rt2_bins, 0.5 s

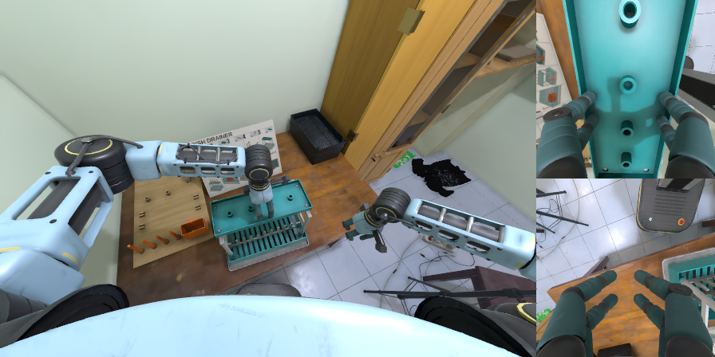R 334 -300 208, 0 0 -100, -9 100 0, 22, tips 19 -19 131, 19 19 131, -19 19 131, -19 -19 131. L 398 34 285, 1 0 -100, -94 -33 -1, 82, tips 19 52 133, 19 -46 133, -19 -46 133, -19 52 132. Base. Camera 126 1 835, 57 2 -82, 3 -100 0

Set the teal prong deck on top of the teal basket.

0 128 128 128 128 128 128 205 128 128 128 128 128 128 128 128 128 128 128 128 128 128 123 128 128 128 0 129 120 132 128 139 135 128 139 135 128 118 135 128 128 128
